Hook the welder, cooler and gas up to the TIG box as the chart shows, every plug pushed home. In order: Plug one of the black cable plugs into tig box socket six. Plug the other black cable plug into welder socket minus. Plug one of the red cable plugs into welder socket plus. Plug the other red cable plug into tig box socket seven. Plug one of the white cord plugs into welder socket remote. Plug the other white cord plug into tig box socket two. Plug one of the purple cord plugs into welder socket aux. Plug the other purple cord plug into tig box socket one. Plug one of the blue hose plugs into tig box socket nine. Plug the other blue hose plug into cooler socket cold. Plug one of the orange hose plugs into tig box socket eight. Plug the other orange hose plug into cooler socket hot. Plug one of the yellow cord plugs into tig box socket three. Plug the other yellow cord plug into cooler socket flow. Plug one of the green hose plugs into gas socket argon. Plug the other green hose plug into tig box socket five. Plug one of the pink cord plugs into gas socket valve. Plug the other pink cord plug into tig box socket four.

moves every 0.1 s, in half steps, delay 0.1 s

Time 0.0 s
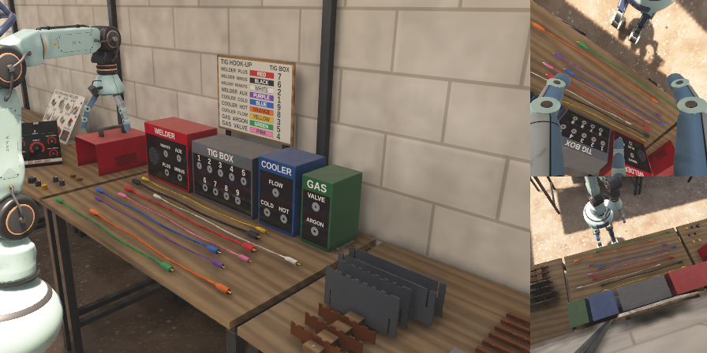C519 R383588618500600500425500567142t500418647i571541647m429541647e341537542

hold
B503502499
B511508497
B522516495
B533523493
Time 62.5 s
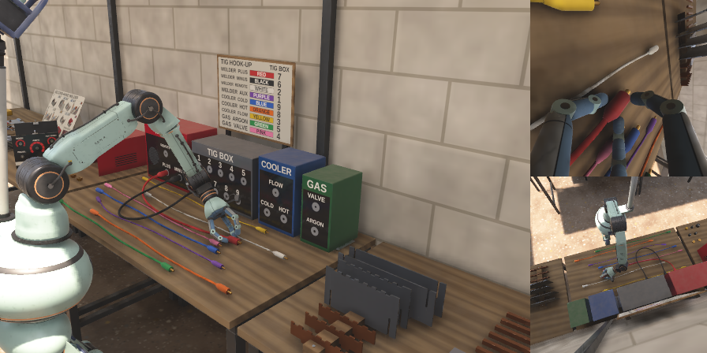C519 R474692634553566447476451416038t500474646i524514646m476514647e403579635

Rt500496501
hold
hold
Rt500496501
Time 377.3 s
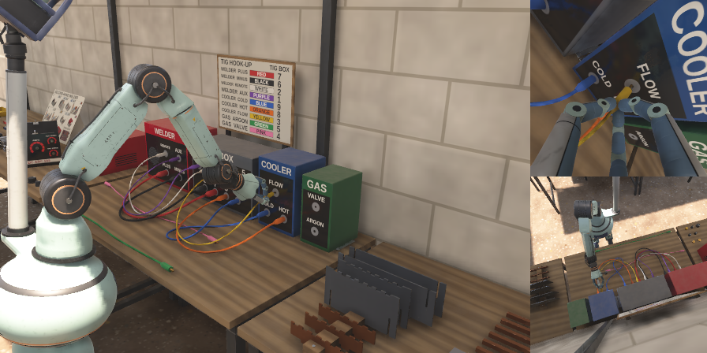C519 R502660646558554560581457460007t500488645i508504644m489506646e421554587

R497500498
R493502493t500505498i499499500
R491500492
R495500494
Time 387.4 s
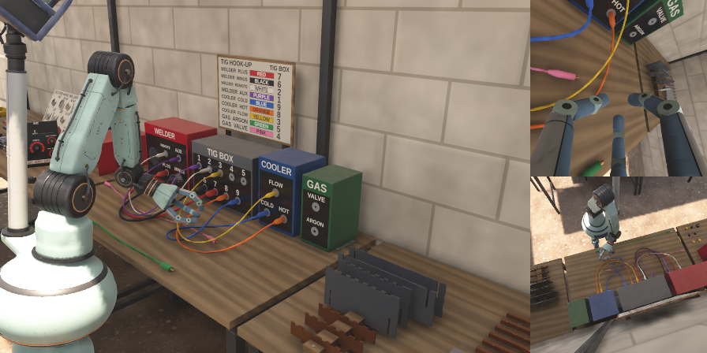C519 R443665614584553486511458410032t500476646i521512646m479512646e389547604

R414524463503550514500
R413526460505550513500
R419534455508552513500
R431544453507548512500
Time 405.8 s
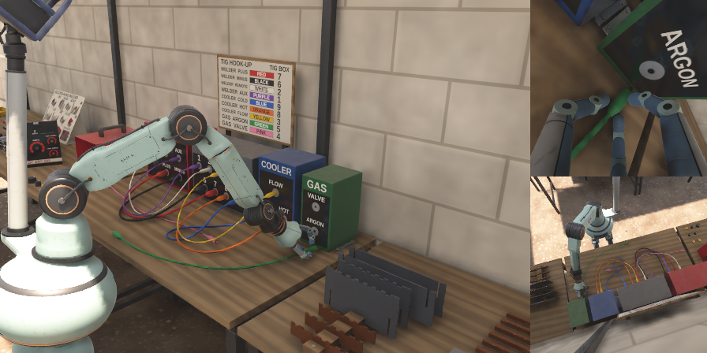C519 R538693612563567539574463444032t500477646i521512647m479512646e447581579

hold
Rt500497502
Rt500504501i495497500m505497500
R501512498t500510500i490494500m510494500
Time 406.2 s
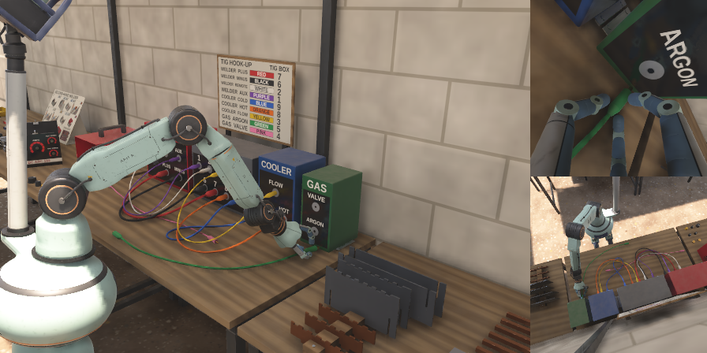C519 R538693612563567540574463444032t500477647i521512647m479512646e447581578

R503516499t500506500i494497500m506497500
R504514498t500507497i490495495m508495496
R502512497t500510494i485492490m514489490
R502512497t500514492i481489487m519486486
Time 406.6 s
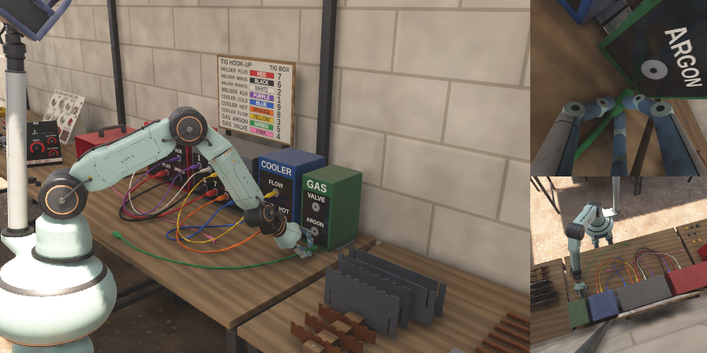C519 R538694612563567540574463444015t500486645i513508646m486510646e448582578

Rt500513493m518487488
R499512497m517487489
R499510497i481490488
R496494495499500502500
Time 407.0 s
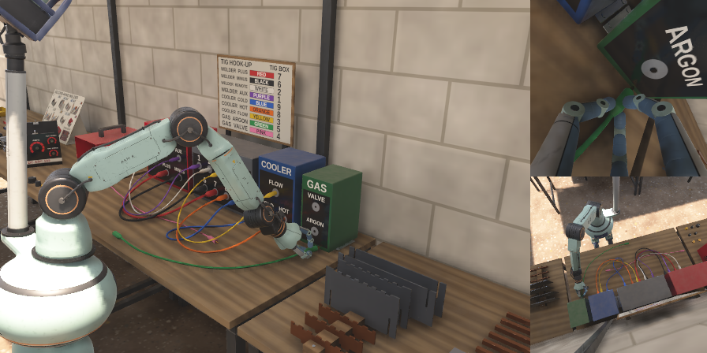C519 R538694612563566540574463444014t500486645i514507645m487510645e448582578

R492474494500500500500
R485454494i485492491
R479444495t500509496i496498499m511490493
R482452498499500502500i499500501m511489493
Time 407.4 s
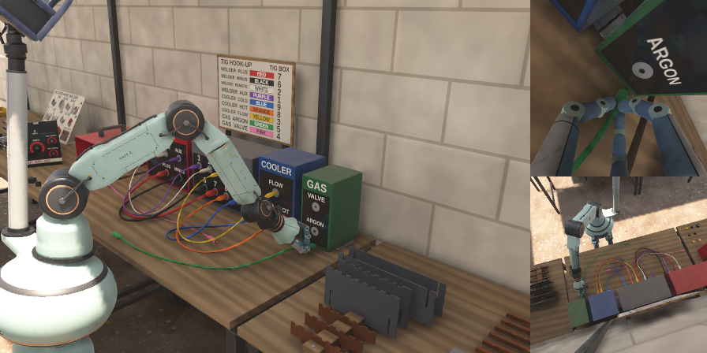C519 R536687611564566540574462444008t500486645i506504641m487509645e445577578

R488468499498500503500
R496486499m511488492
hold
hold
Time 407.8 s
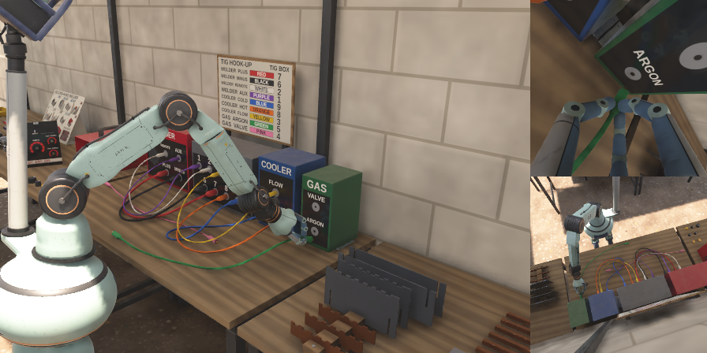C519 R533681611563567539574463445009t500486645i507504642m487509645e441570577

Rt500510495i500501500m510487492
hold
hold
Ri501501501m510486491
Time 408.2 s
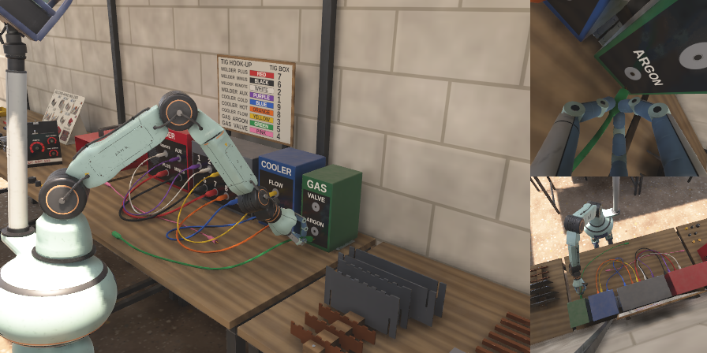C519 R534681611563567540575463445009t500486645i507504642m487509645e441570577

hold
R497500501502498497500t499511494i502501501
R497500501505494493500
R497502501509490487500
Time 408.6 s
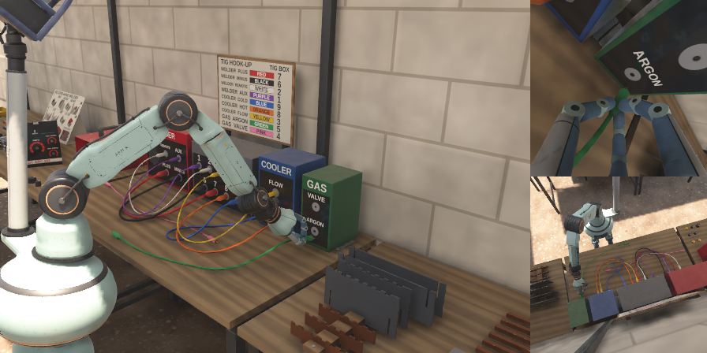C519 R533681611563565541575462445010t500486645i508505643m487508645e441571577

R497502501512486482500
R497502501515484479500
R497502501517482478500
R496502502517484482500t499512493i501500501m510485491
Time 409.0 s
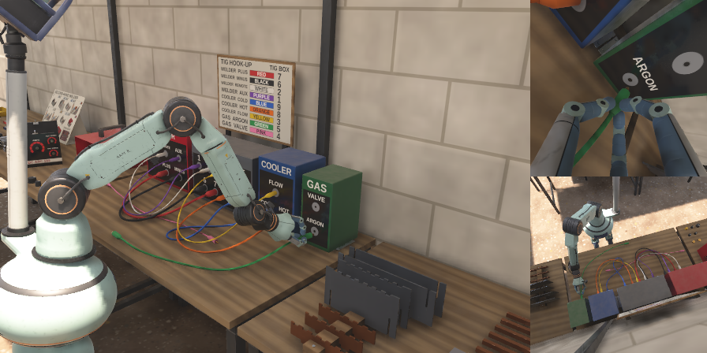C519 R533681612566552554575457449010t500486645i509505643m487508645e444574574

R497500501512488486500t499513493i491494494m513486490
R497500501508492491500t500507496i497498498m507491495
Rt499507497i500501500m506491496
Rt499509496i499500500m508489494
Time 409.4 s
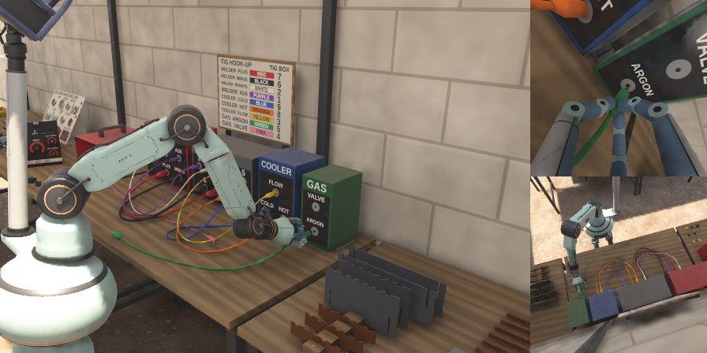C519 R532681612566541563575454452009t500486645i507504642m487508645e448579571

Rt499511494i497498498m510488492
Rt499511494
Rt499511494
Rt499511495
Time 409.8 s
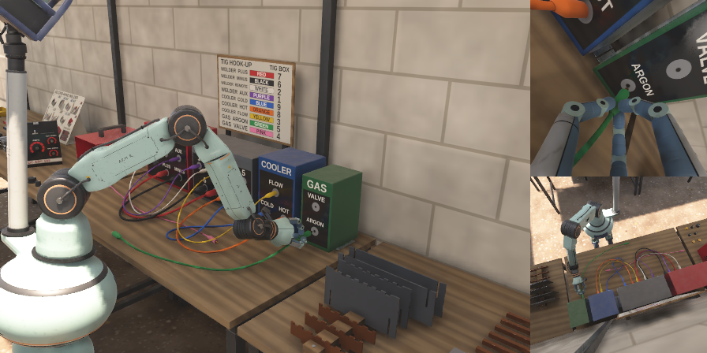C519 R532681612566541563575454452009t500486645i507504642m487508645e448579571

hold
hold
R508502506500498500500
R515504510500496500500
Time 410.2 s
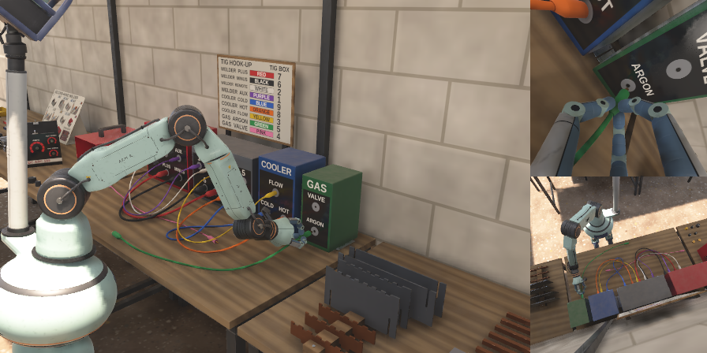C519 R532681612566541563575454452009t500486645i507504642m487508645e448579571

R513504509t499511494i498499499m510487492
R509504504
R508502503
R505502503
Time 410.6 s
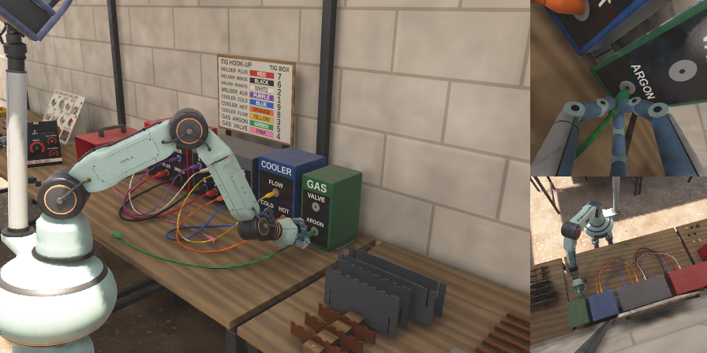C519 R535682614565541564576454453009t500486645i507504642m486508645e449582572

R503502502
hold
Rt499513493i496497498m512486491
Rt499514492i494496497m514485490
Rt499516491i492495495m516484488
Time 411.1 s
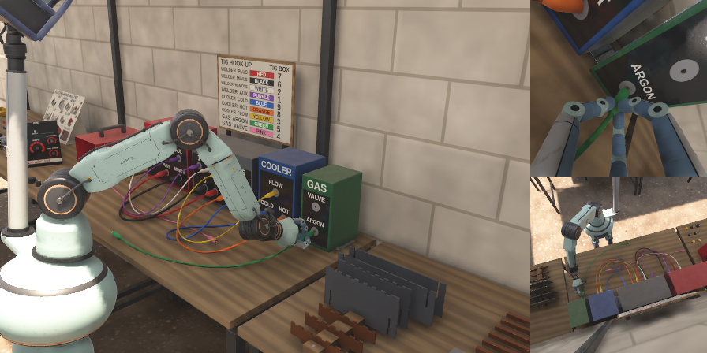C519 R535682614565541564576454453008t500486645i506504642m486508645e449582572

Rt499516491
R502500501t499516491i493495495
Rt499516491
R502498501497500501500
R504494505492502509500
R506488509487504515500t499516491
R510490514490504510500t499515492
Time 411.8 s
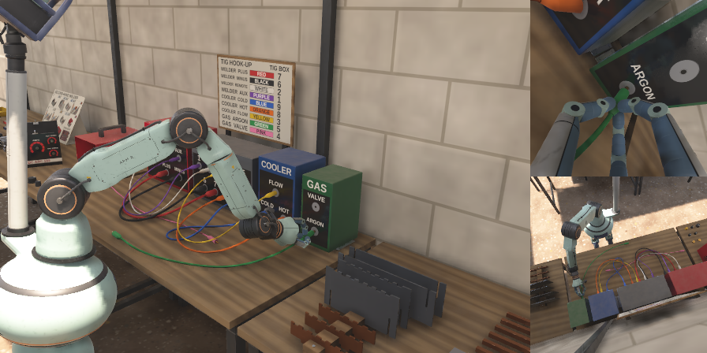C519 R536682614564544563577455454008t500486645i506503642m487508645e448581572

R514494515t499515492i494496496
Rt499515492
Rt499515492
Rt499515492
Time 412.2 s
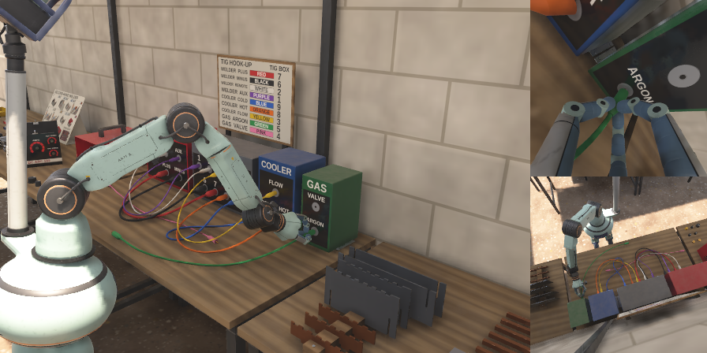C519 R537680616563550560578457455008t500486645i506503641m486507645e447578573

R507502507t499515492i496497498
Rt499515492
Rt499515492
Rt498515492
Rt498515492
Rt499511494i497498498m514489491
R505500503t500504498i499499499m505496497
R502500501t500499500i501501500m499500500
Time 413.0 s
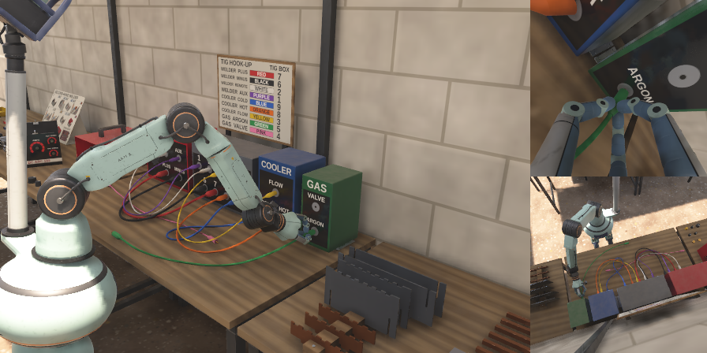C519 R537680616563550560578457455008t500486645i506503641m486507645e447578574

R500500500t500497500i503502500m497501500
R500502500501500498500t500496500i504502501m497502500
R502506501508500491500
R504512501517500482500i504502501m499501500
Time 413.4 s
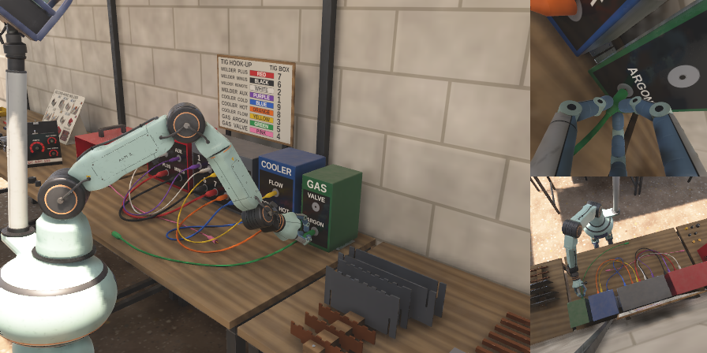C519 R537680616563548560577456454015t500482645i508504641m483509645e447578573

R503516499520498477500t500498501i506504503m499501501
R503514499519498479500t500498501i507505503m499501501
R503508499513500487500t500498501
hold
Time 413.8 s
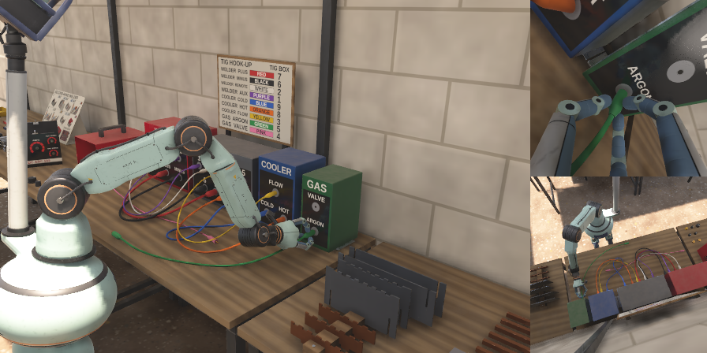C519 R537683616568530566571452449023t500479646i514508644m482510646e451587572

Ri502501501
Ri502501501m499501500
Rt500499500i502501501
Ri502501501
Ri502501501
hold
Rt500505500i497498500m503498500
R497502501i497498500
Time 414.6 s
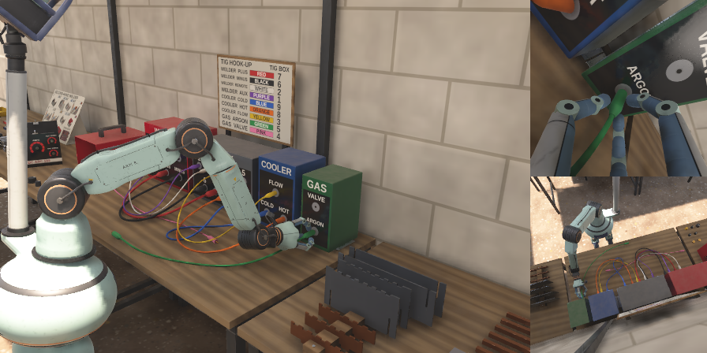C519 R537683616569529567571452448028t500478646i519511646m481511646e452588572

R496504499i496498500m503498500
Rt500499500i497498500m504498500
Ri497498500
Ri496498500m504498500
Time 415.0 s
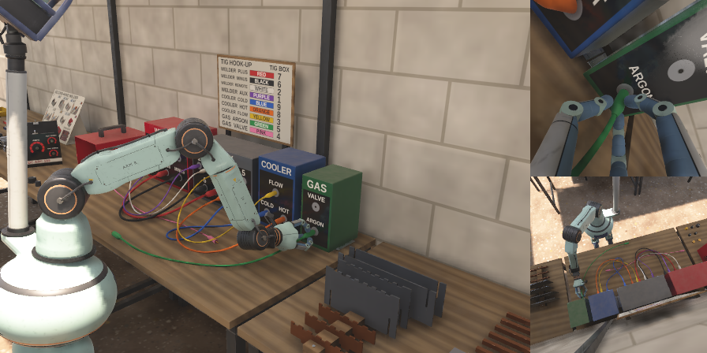C519 R537683616569529567571452448020t500482647i515509646m484509646e452589572

Ri496498500m504498500
R502498501t500503499i496498498m504498498
R502498504t500515493i483490489m517490489
R507500507t500526485i470483475m530483475
R510500510t500533477i463479463m538479462
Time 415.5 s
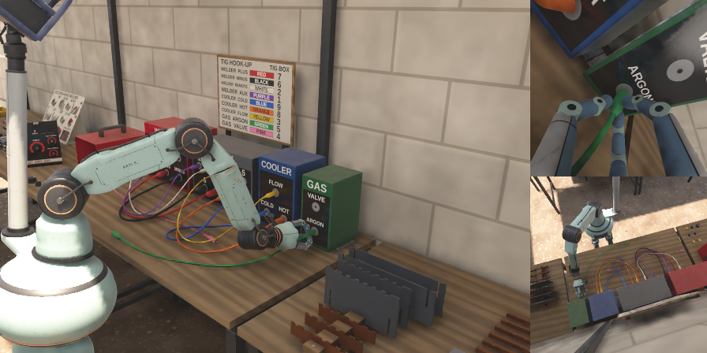C519 R537683616569529567571452448015t500482646i512507646m487507646e452588572

R514502515t500532478i464480465m537479464
R518504520m537479465
R520504521
R523504520
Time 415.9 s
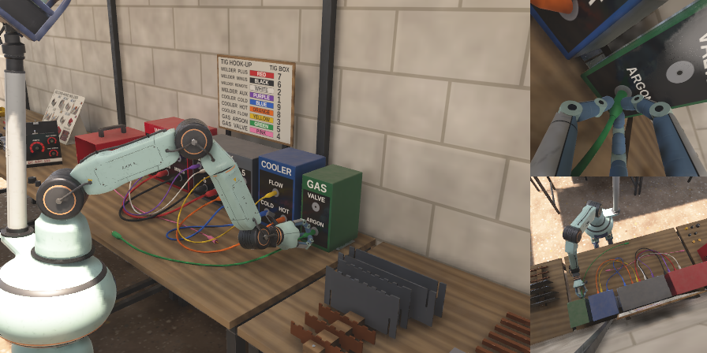C519 R538683617569529567571452448012t500484645i511506644m488507644e452589573

R521508519
R516510516
R515510517
R516508518
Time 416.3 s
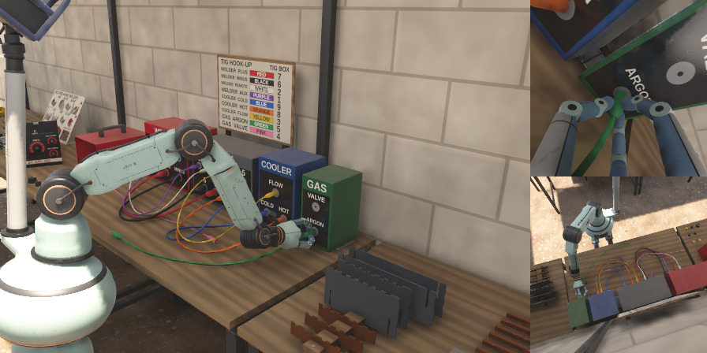C519 R539683618569528567571452448012t500484644i511506644m488507644e452590573

hold
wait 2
R509504508
R502500501t500524486i471484477m530483476
R500500500t500509496i489494494m512493494
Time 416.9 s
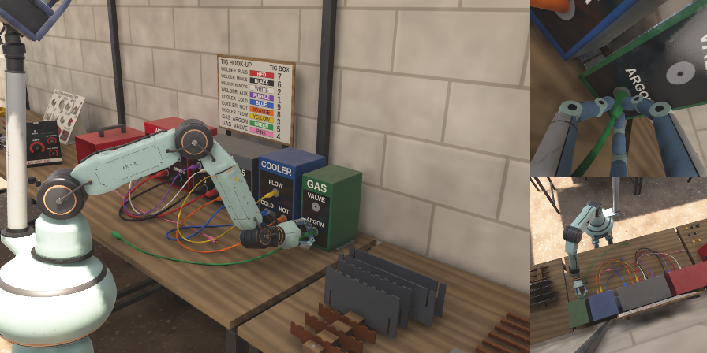C519 R539683617569529567571452448012t500484644i511506644m488507645e452590573

R502500501t500499500i501500500m499500500
Rt500497500i503501500m498501500
Rt500496500i504502500m496502500
Rt500493501i508505501m493504501
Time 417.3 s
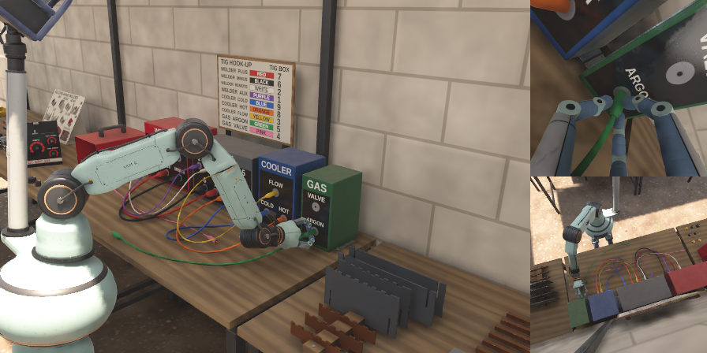C519 R539683617569529567571452448017t500481645i513507644m486509645e452589573

Rt500492501i509506502m491505501
Rt500496501i506504502m494503501
Ri503502501
R498500499
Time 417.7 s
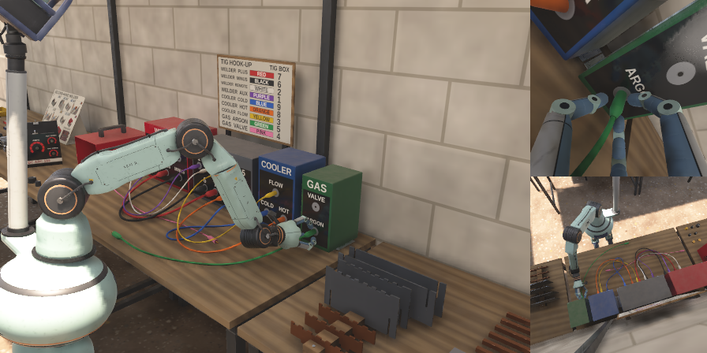C519 R539683617569529567571452448034t500474646i521512646m478513646e452589573

R495498494
R480490479
R462478467500498500500
R436460456500492500500
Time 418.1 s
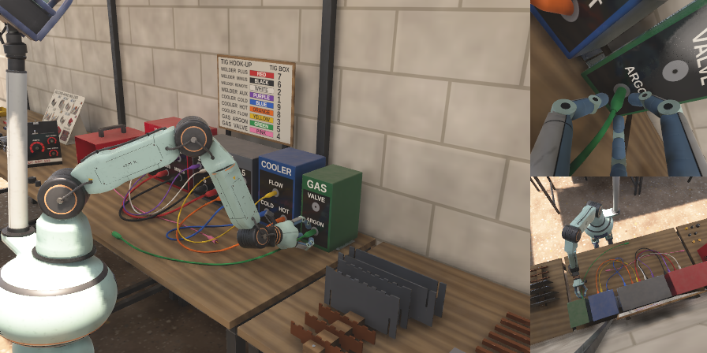C519 R536681614569529567571452448034t500475646i521512646m478513646e452587572

R411446454497486501500
R398442472496476502500
R392442494497466505500i499500500
R387446505494460505500t500504499i494497498m506497498
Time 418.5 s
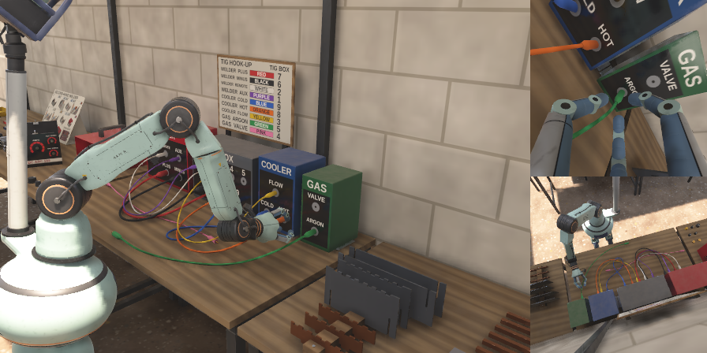C519 R516670607559531574577452459034t500475646i521512646m478513646e445573565

R383456512491456506500t500499500i499500500m501500500
R381466515492454504500t500505498i493496497m508496497
R379476517492452504500t500499501i503501501m498501501
R379484517492452504500
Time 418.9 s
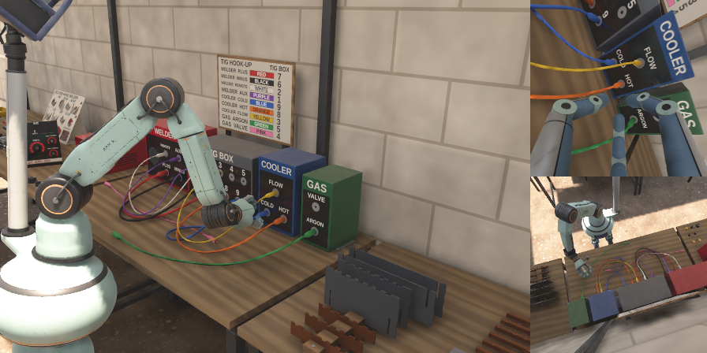C519 R490661610533538587587453488026t500477645i517510645m483511645e435559562

R377490518492452504500
R377494518491452503500
R377496518490450500500
R376498519490450500500
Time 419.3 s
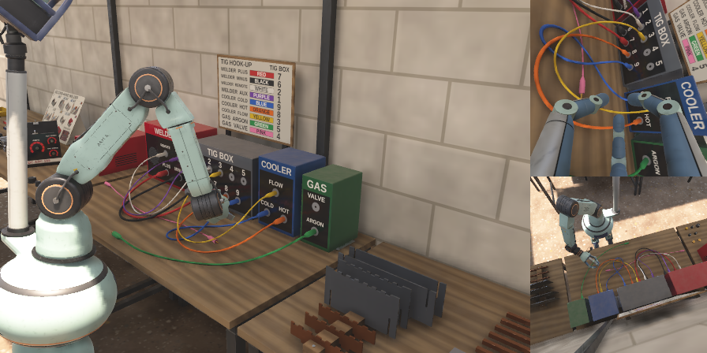C519 R462660614501545589587455522032t500476647i521512646m479512646e428552563

R376500519490452500500
R377504518491452499500
R377510518492452497500
R377518518492452497500
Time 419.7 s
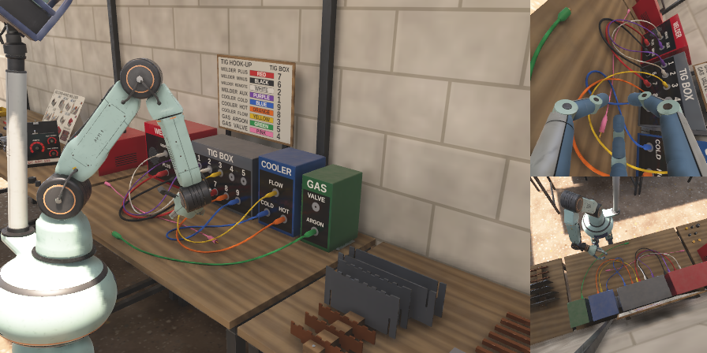C519 R434660618471551581573457553032t500476647i521512646m479512646e421547568

R381526518491454496500
R384536518491454496500
R388544518493458495500
R392558521493462495500
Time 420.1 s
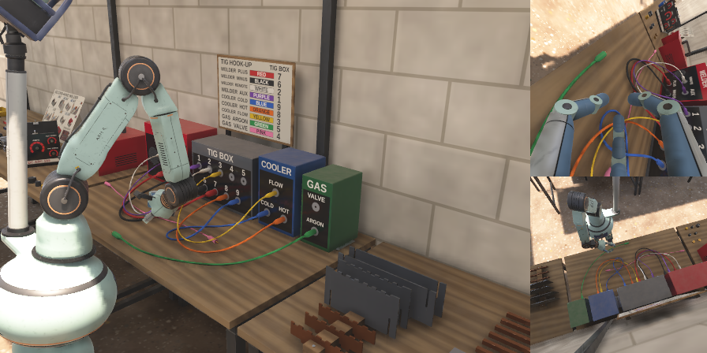C519 R407667622448557564549459577032t500476647i521512646m479512646e417547576

R402564523495468497500
R430554520497480498500
R461540515498490499500
R484522506
